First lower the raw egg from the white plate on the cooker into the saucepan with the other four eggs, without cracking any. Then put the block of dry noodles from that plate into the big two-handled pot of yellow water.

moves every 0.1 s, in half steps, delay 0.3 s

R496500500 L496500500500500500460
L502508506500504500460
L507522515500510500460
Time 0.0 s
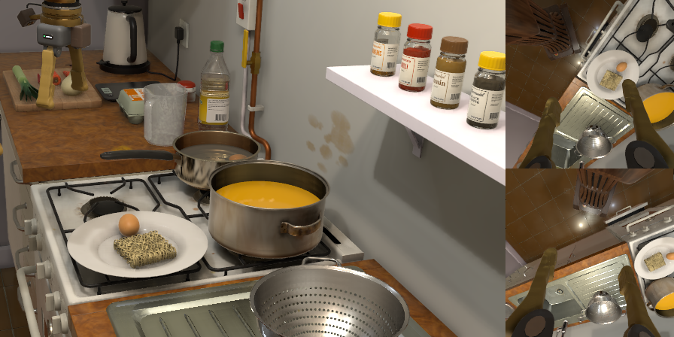C522 R412604482500600500530500595100e365568426 L426604563498600500530500595100e354549531

L519552530500520500471
L532580546499532498500
L541602557499540498500
L545612564499544498500
L548616564501546497500e612518569
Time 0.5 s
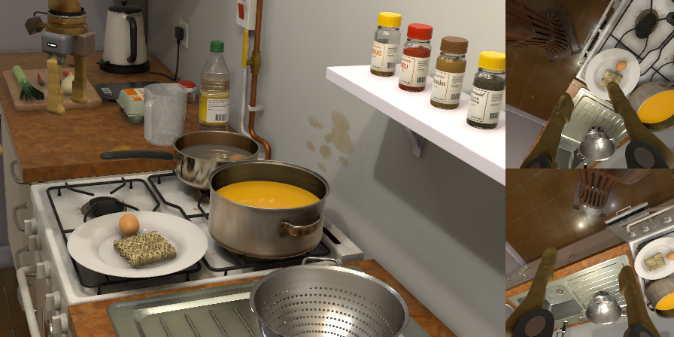C522 R412604482500600500530500595100e365568426 L429611567498600500540501592058e358548535

L549618566501548497500e616528571
L549618566501548497500
L549618566501548497500
L545618564501548497500
L543620560501548497500
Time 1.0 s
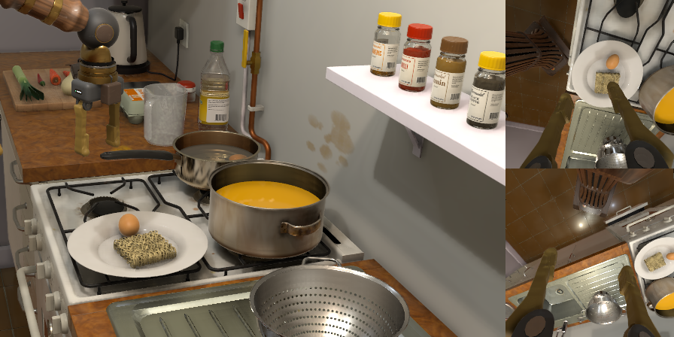C522 R412604482500600500530500595100e365568426 L439634579499600500566501576058e370549548

L534614550501544497500
L523602537501536497500
R496500500 L511576521501526497500
L505544511
L500518504
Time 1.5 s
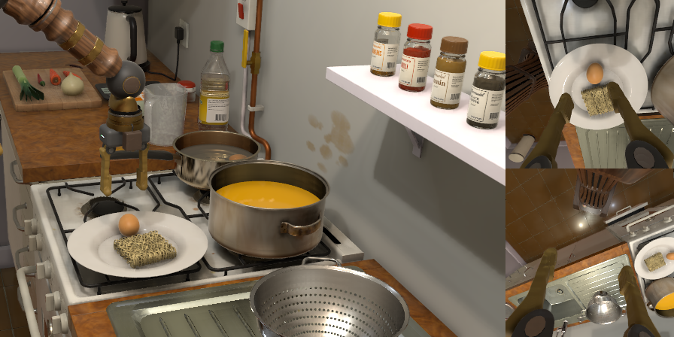C522 R412604482500600500530500595100e365568426 L449661591499600499588501547058e391559569

hold
L497500502502500499500
hold
hold
hold
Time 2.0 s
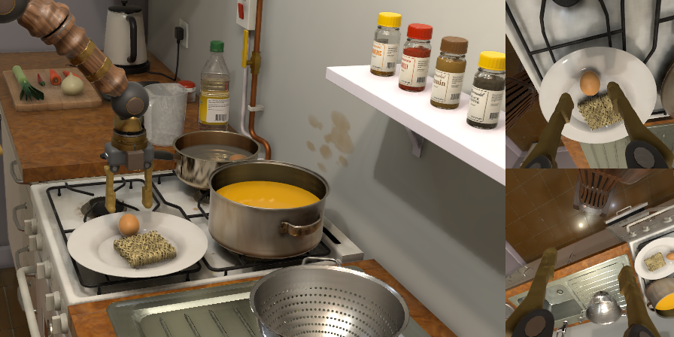C522 R412604482500600500530500595100e365568426 L450667592500600500591500541058e394562572

hold
hold
L494496502
L492496503
hold
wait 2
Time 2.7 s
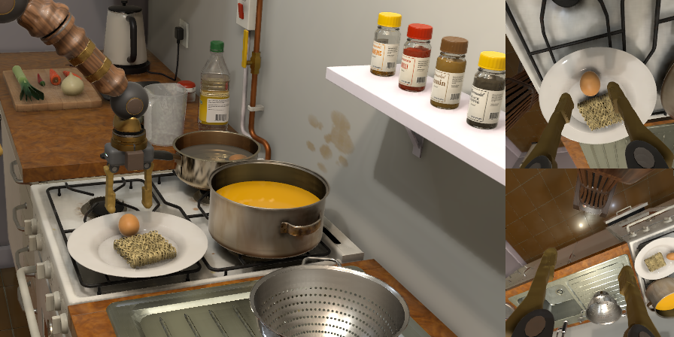C522 R412604482500600500530500595100e365568426 L450667593500600500591500541058e393561572

L497518499e541528486
L499538498
L500556500
L498558501
L497546502
L496530500
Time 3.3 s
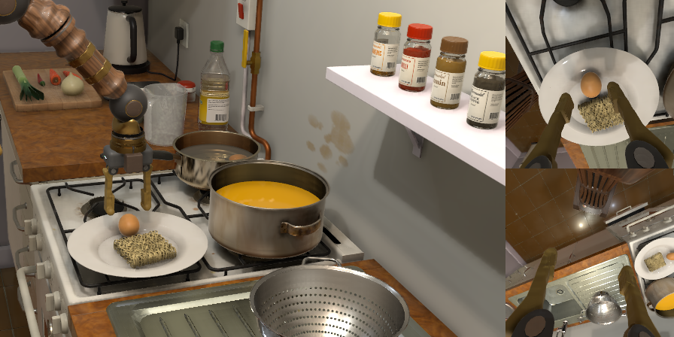C522 R412604482500600500530500595100e365568426 L450670592500600500591500541058e395562571

hold
L497504502
hold
L497498502500500500481
hold
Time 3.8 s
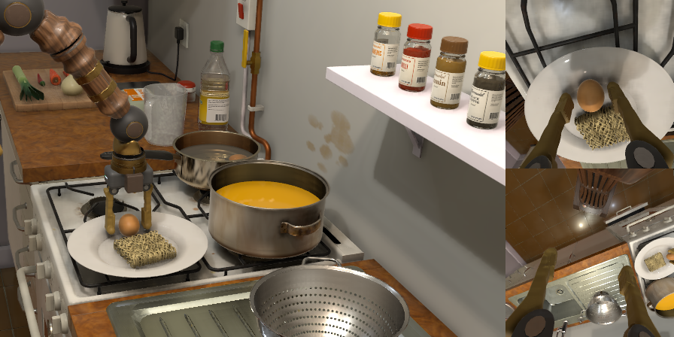C522 R412604482500600500530500595100e365568426 L450679592500600500591500541058e400567573

hold
hold
L497496502
L497490502500500500496
L497478502
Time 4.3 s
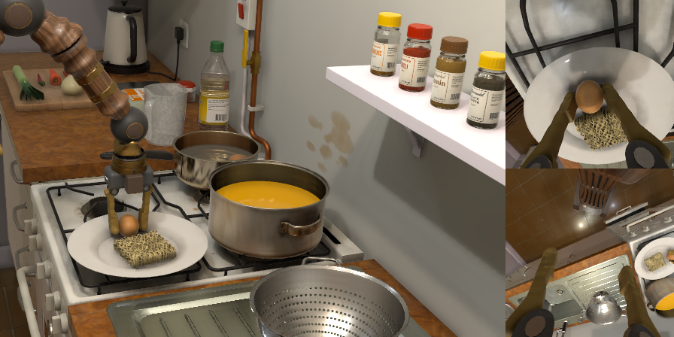C522 R412604482500600500530500595100e365568426 L450679592500600500591500541041e400567573

L497454502
L496434500
L496424500
L496430500
L497452502
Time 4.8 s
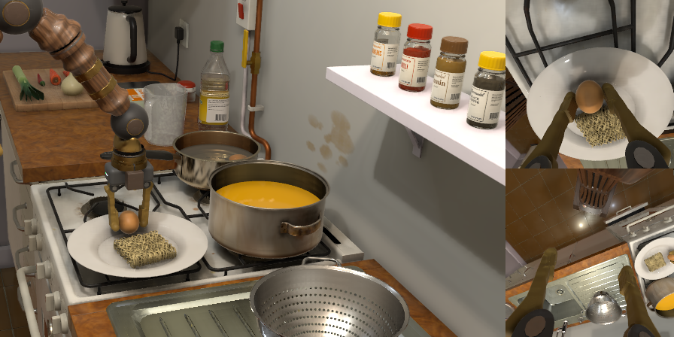C522 R412604482500600500530500595100e365568426 L450677592500600500591500541041e398566573

hold
hold
hold
hold
L502482511502492496500
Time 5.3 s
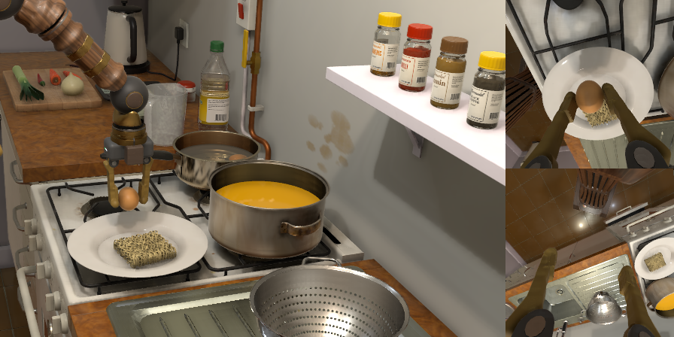C522 R412604482500600500530500595100e365568426 L450664592500600500591500541041e392560571

L507468526505484492500
L519458552507472489500e524516482
L527458573509464487500e533524489
L535464589509458485500
L539468596510456482500
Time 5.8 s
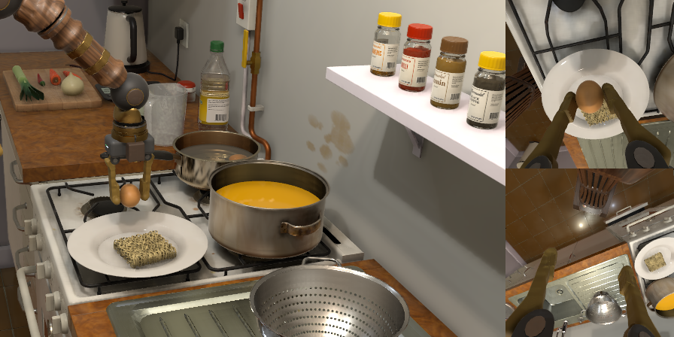C522 R412604482500600500530500595100e365568426 L451662594501600501590498544041e391559570

L538474599511456479500
L538476599511456479500
L538478599508456479500
L540480600508456479500
L540482600507456477500
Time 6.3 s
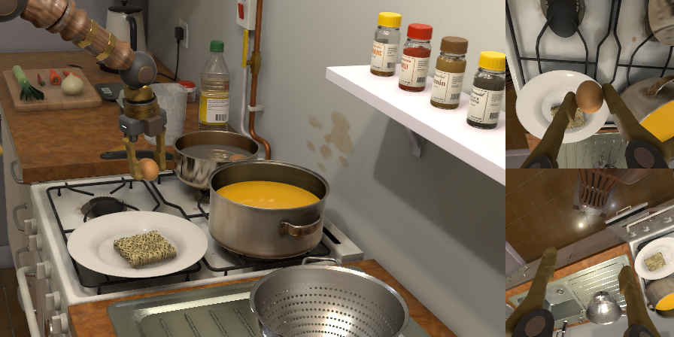C522 R412604482500600500530500595100e365568426 L459655612511599509572486568041e393562573

L538484599506458475500
L538484599503458475500
L538486599503458475500
L537488600502458473500e551570532
L538492599502458473500
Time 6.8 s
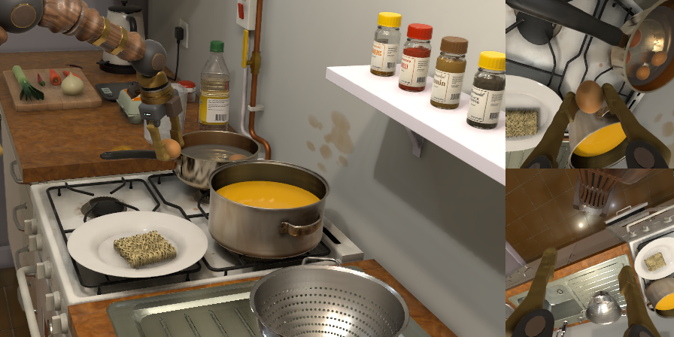C522 R412604482500600500530500595100e365568426 L469651635523595520540472588041e399569581

L537494597501460471500
L537500597500460469500
L535508596500460469500
L535518594497462469500
L534532587497462469500
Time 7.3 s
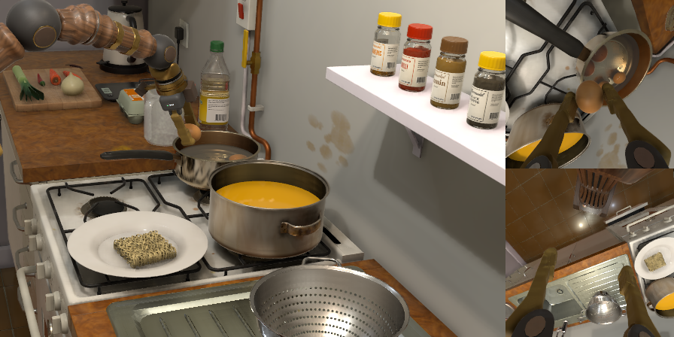C522 R412604482500600500530500595100e365568426 L477649654532590528508468594041e404578589

L528546579496462467500
L519564564495464465500
L510572546494466468500
L503562527496476474500
L496542509498486485500
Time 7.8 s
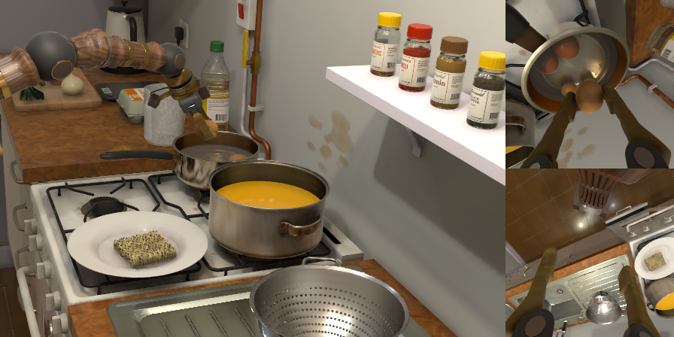C522 R412604482500600500530500595100e365568426 L486655674542583537474472593041e408596601

L493520500497494492500
hold
hold
hold
hold
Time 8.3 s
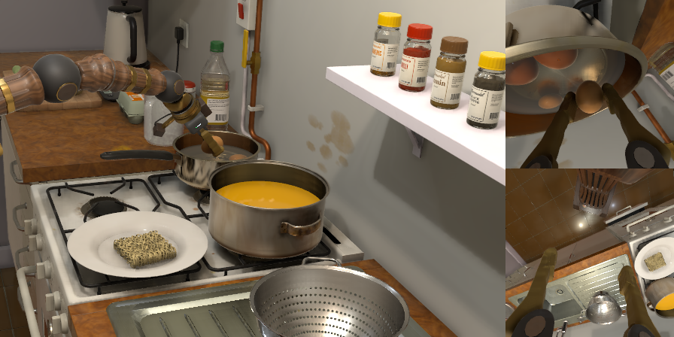C522 R412604482500600500530500595100e365568426 L489667681548577542455481587041e408606606

hold
L491496494
L491496494502500499500
hold
hold
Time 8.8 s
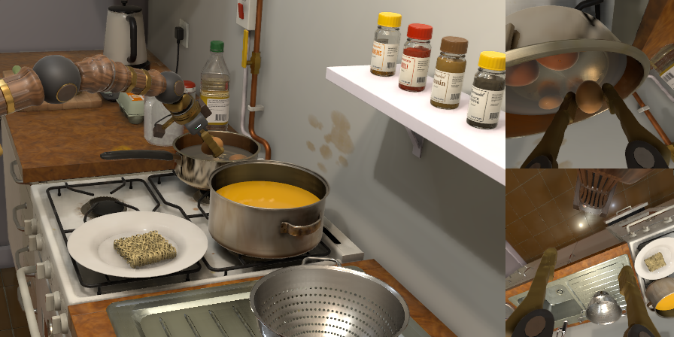C522 R412604482500600500530500595100e365568426 L489667681548577541455482587041e408607606

L491496496
hold
hold
L491516496
L492538498
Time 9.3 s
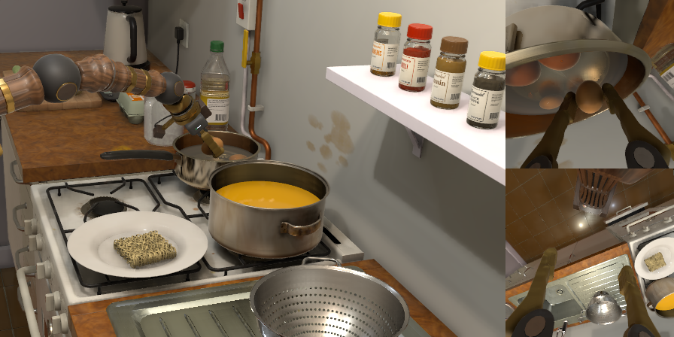C522 R412604482500600500530500595100e365568426 L489667681549577542455481587041e408606605

L490552499
L491550501
L490536499
L491522496500500500513
hold
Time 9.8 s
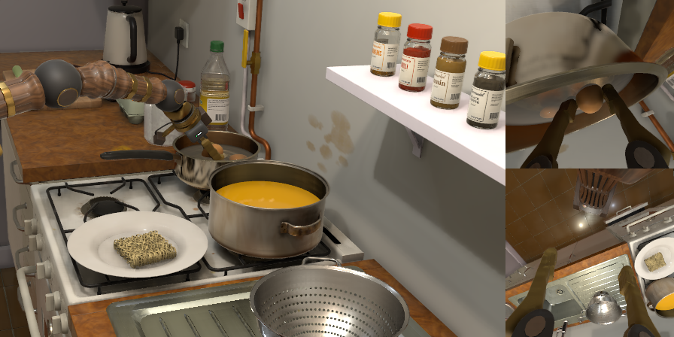C522 R412604482500600500530500595100e365568426 L490673681548577542455481587041e409610606

hold
L488496496
hold
hold
hold
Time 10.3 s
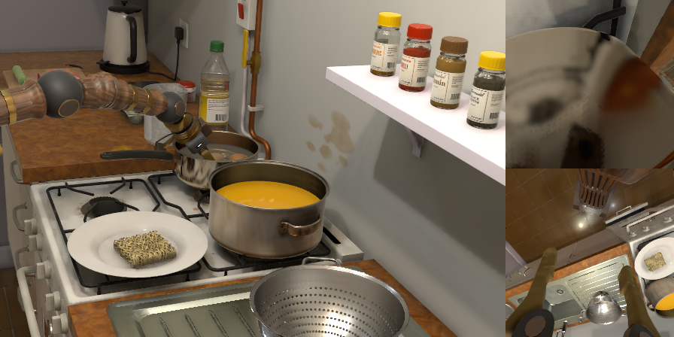C522 R412604482500600500530500595100e365568426 L490678681548577542455481587054e409614607

hold
hold
hold
hold
hold
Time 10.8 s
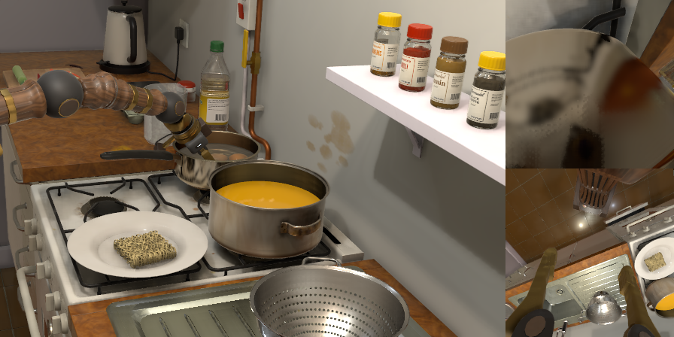C522 R412604482500600500530500595100e365568426 L490678681548577542455481587054e409614607

hold
hold
L488470496
L490440495
L488402484497500502500
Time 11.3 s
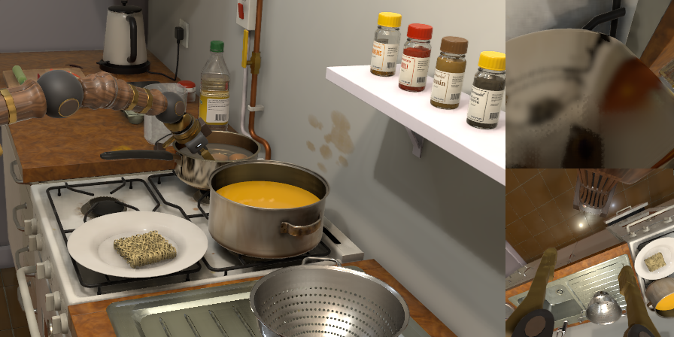C522 R412604482500600500530500595100e365568426 L490678681548577542455481587054e409614607

L484384470493498507540
L476388439486496511540
L469408409484494515540e519422424
L461434382484494515525e522414403
L456458367484494515500e522424392
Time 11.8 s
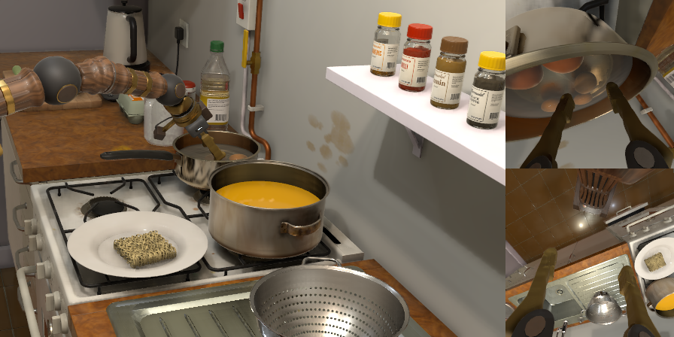C522 R412604482500600500530500595100e365568426 L489666679547578540455482588058e408605605

L455480361482494516500
L456494360480494517500
L458504359481494519500
L457510357481496519500
L457516357483496518500
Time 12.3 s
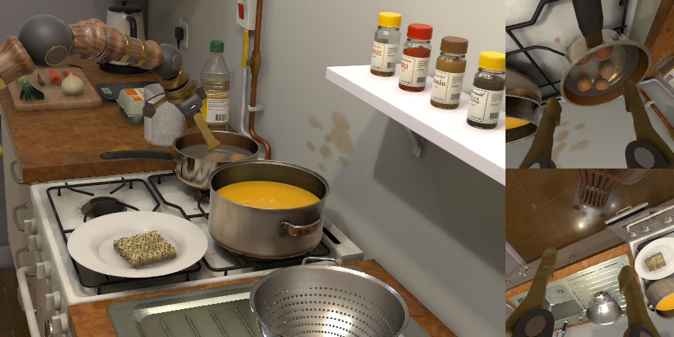C522 R412604482500600500530500595100e365568426 L483652656537587532453488588100e408582587

L457520357481494519500
L457524357481494519500e517504404
L459526356481494519500e517510407
L458528359481494519500e515514410
L458530359481494519500e513520416
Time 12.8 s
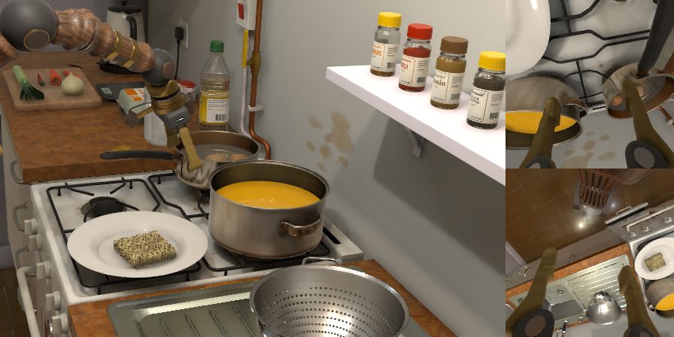C522 R412604482500600500530500595100e365568426 L473654623524595521451493587100e405571564

L456532360481494519500e511522420
L459536360483496518500e511526424
L461542371483496518500e515532434
L465548385485496517500
L474548422489496512500
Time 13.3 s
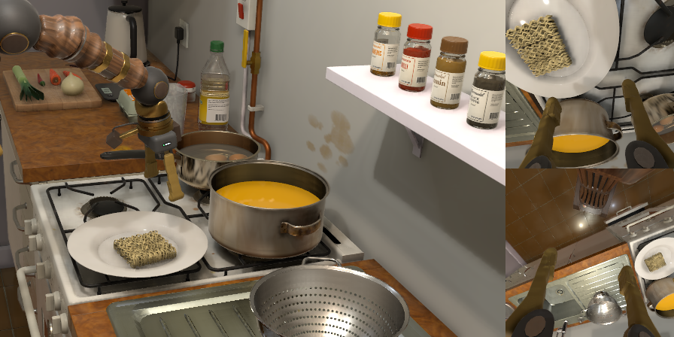C522 R412604482500600500530500595100e365568426 L466660596512599510448497585100e403569549

L484540456493498507500
L490524485
hold
hold
hold
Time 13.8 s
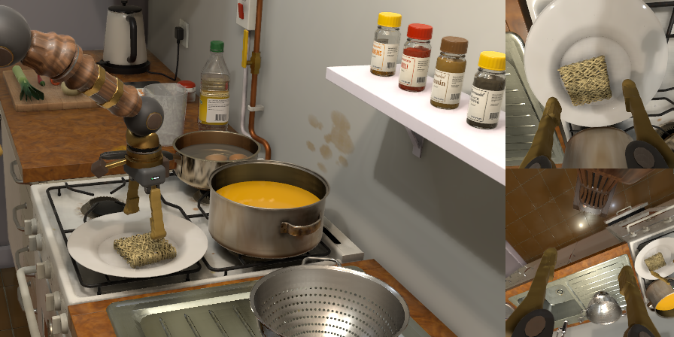C522 R412604482500600500530500595100e365568426 L460670574501600501445499584100e403571539

hold
hold
hold
L499498503
hold
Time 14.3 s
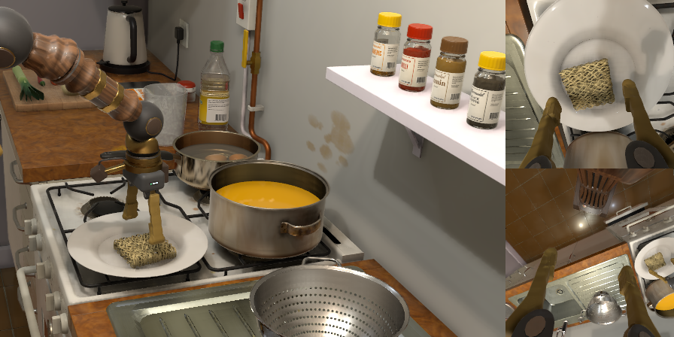C522 R412604482500600500530500595100e365568426 L460670574501600501446500584100e403571540

hold
hold
hold
L498516501498498501500
L500532500
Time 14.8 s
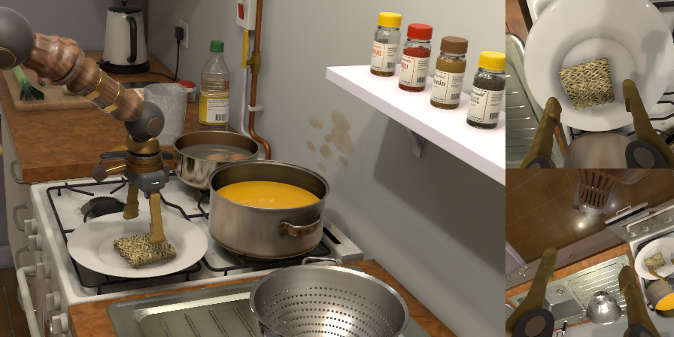C522 R412604482500600500530500595100e365568426 L460670574501600501446500584100e404572540

L500546500
L498546501
L497536502
L497522502
hold
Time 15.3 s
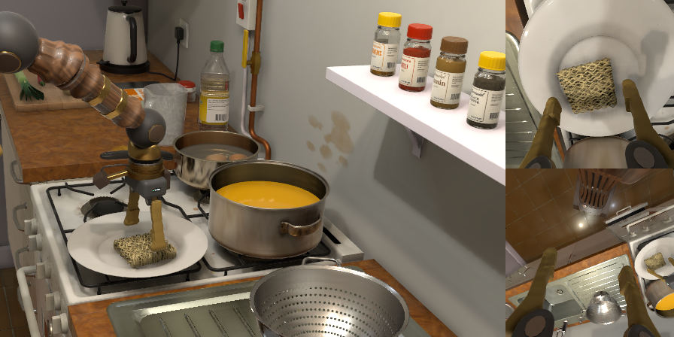C522 R412604482500600500530500595100e365568426 L461675574500600500445500583100e406574541

hold
hold
L496498500500500500489
hold
hold
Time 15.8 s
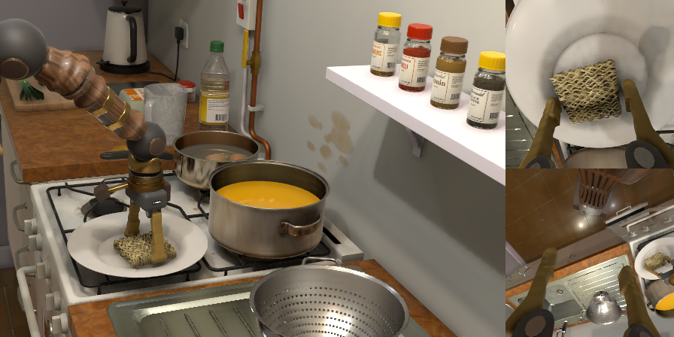C522 R412604482500600500530500595100e365568426 L461680574500600500445500583100e408576542

hold
hold
L497490502500500500496
L497480502
L497454502
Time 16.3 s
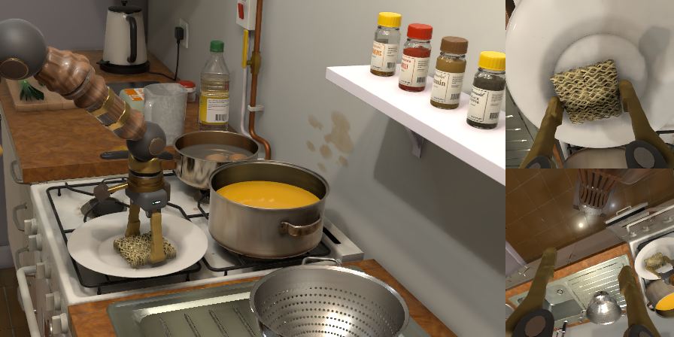C522 R412604482500600500530500595100e365568426 L461680574500600500445500583092e408576542

L497434502
L497424499e494496483
L496430500e498502485
L498452501e507510489
L497476502e514518496
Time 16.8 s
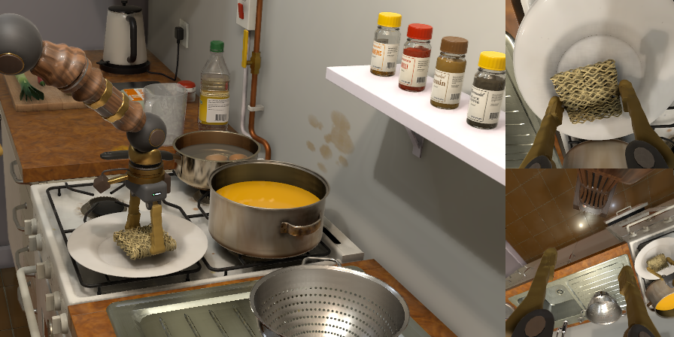C522 R412604482500600500530500595100e365568426 L461672574500600500445500583091e404572541

Le521524499
hold
hold
L499478503
L506454506499500498500
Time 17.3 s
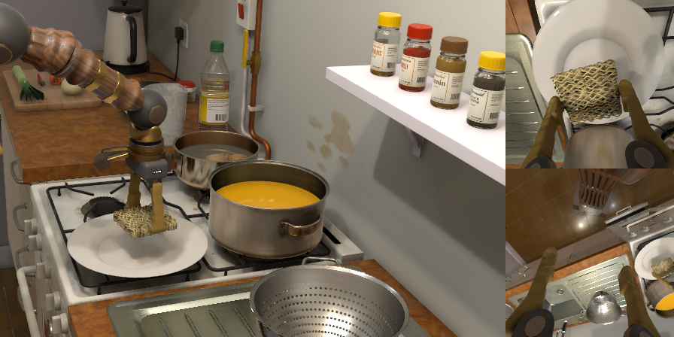C522 R412604482500600500530500595100e365568426 L461665574500600500445500583091e402570539

L524422516501502494500
L543402527504506491500
L567396543505508485500
L584404551507510484500
L597416560507512481500
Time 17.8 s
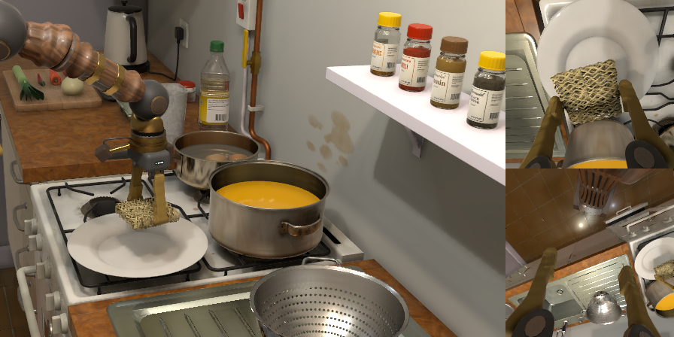C522 R412604482500600500530500595100e365568426 L463657575501600500445500584091e400568541

L603428563509512480500
L607438565509512480500
L610454566509510480500
L602488561508510483500
L592524556508510483500
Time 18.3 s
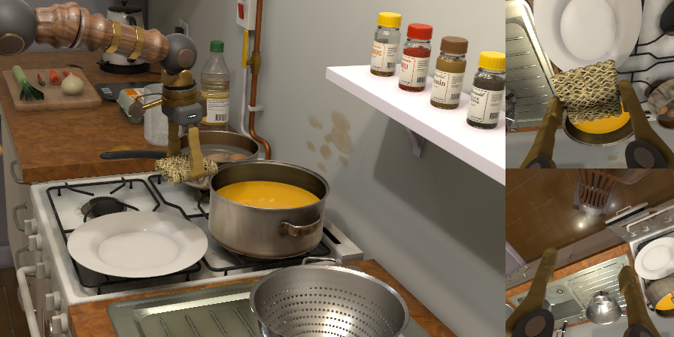C522 R412604482500600500530500595100e365568426 L481639585512599504452502588091e404569550

L572566547508510483500
L554598537509510480500
L533622522509510480500
L516630511508508483500e534572486
L505614504e529574486
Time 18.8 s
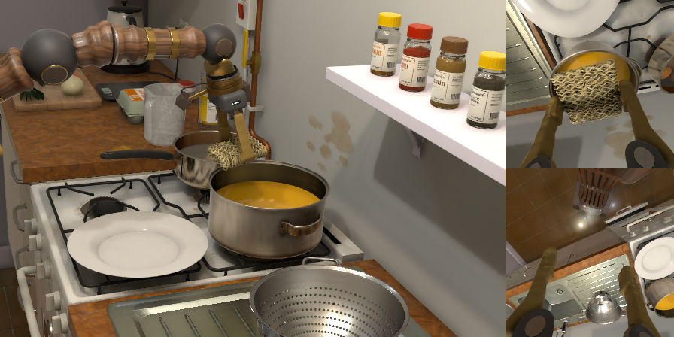C522 R412604482500600500530500595100e365568426 L504637598523597509459502591091e416587567

L497588502503502493500
L493558500
L490536499501500497510
L490520499
L490510499500500500500
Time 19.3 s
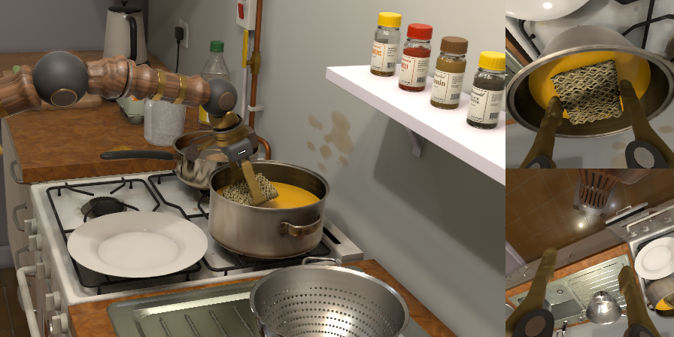C522 R412604482500600500530500595100e365568426 L510663602533593512464501593091e420595565

hold
hold
hold
L493476500
L493450500
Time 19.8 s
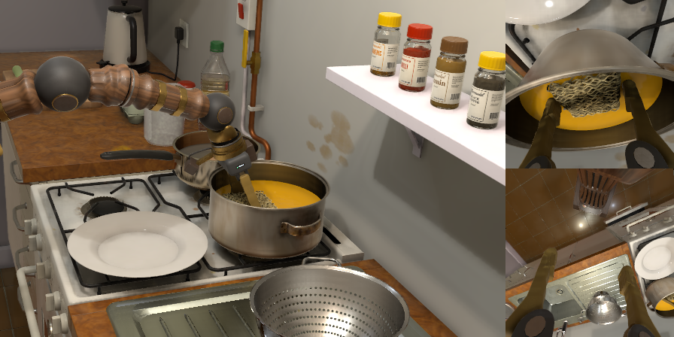C522 R412604482500600500530500595100e365568426 L510667602534593512464501593100e421596565

L490410499
L486384497
L475366494
L461366491
L438382485
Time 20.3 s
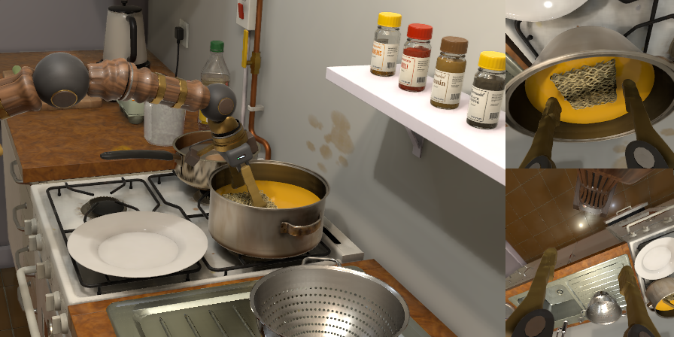C522 R412604482500600500530500595100e365568426 L510660602534593512464501593100e420593565

L421404479e467444459
L424436481
L442462487
L468484494
hold
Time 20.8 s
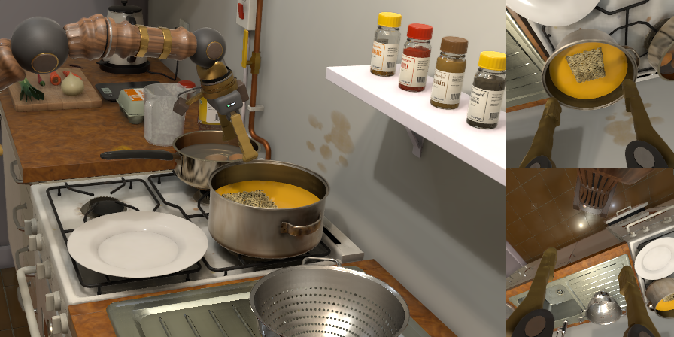C522 R412604482500600500530500595100e365568426 L502634599534593512464501593100e411577561

hold
hold
hold
hold
hold
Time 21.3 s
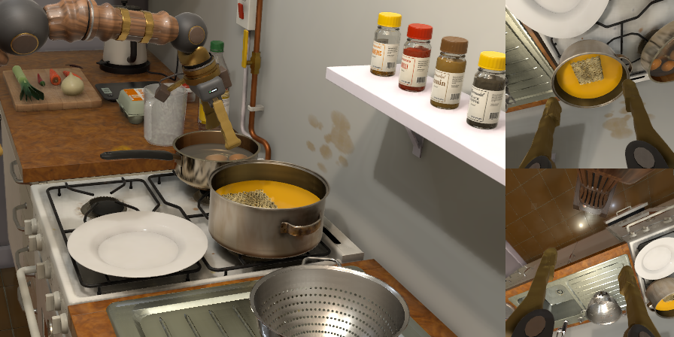C522 R412604482500600500530500595100e365568426 L495629598534593512464501593100e405571557

L494500499
hold
hold
hold
hold
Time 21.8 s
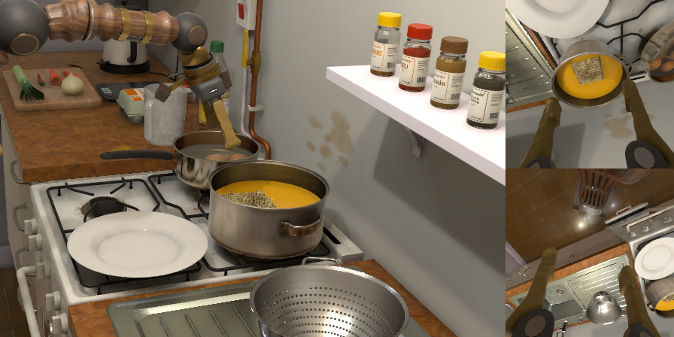C522 R412604482500600500530500595100e365568426 L495629598534593512464501593100e406571557

hold
hold
hold
hold
hold
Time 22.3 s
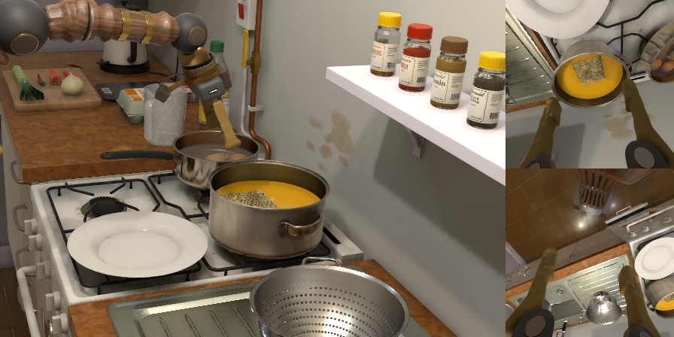C522 R412604482500600500530500595100e365568426 L495630598534593512464501593100e406571557

hold
hold
hold
hold
hold
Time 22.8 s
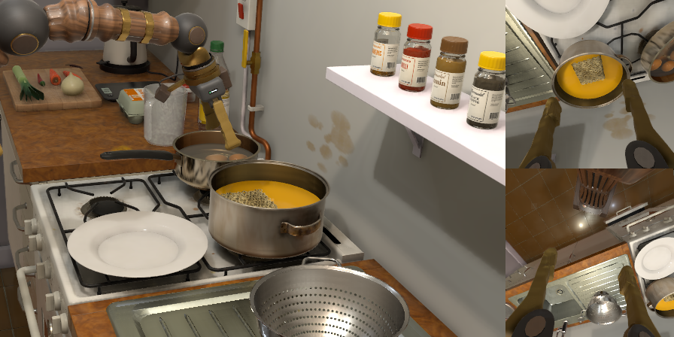C522 R412604482500600500530500595100e365568426 L495630598534593512464501593100e406571557

hold
hold
hold
hold
hold
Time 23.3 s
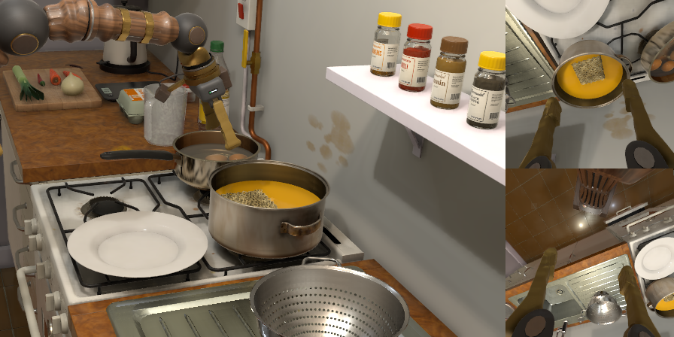C522 R412604482500600500530500595100e365568426 L495630598534593512464501593100e406571557

done
